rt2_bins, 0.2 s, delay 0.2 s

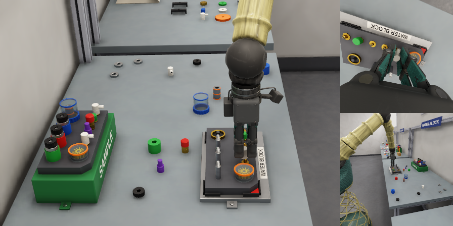R 740 3 939, 0 1 -100, 45 89 1, 15. Camera 1275 918 1684, -31 -80 -52, -92 39 -5

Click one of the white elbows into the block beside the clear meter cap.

0 128 128 122 128 128 130 238
